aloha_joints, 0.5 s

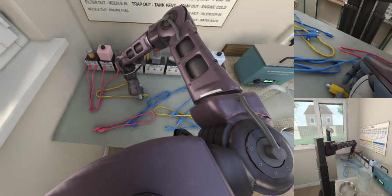R joints 97 12 -136 81 -41 81 70, 387 -98 11, -11 -38 -92, -96 29 0, 8, tips 14 25 90, 15 54 91, 5 36 63, -9 34 55, -18 33 50. Torso joints 634. Base. Head -19 62. Camera 112 -22 516, 44 -15 -88, -33 -94 0
[1.688, 0.206, -2.377, 1.407, -0.720, 1.407, 1.215, 0.10, 0.014, 0.025, 0.090, 0.015, 0.054, 0.091, 0.005, 0.036, 0.063, -0.009, 0.034, 0.055, -0.018, 0.033, 0.050, 0.634, 0.000, 0.000, 0.000, -0.339, 1.084]

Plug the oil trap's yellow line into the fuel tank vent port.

[1.646, 0.192, -2.390, 1.370, -0.736, 1.401, 1.208, 0.10, 0.014, 0.025, 0.090, 0.014, 0.054, 0.092, 0.005, 0.036, 0.063, -0.009, 0.034, 0.055, -0.018, 0.033, 0.050, 0.634, 0.000, 0.000, 0.000, -0.337, 1.083]
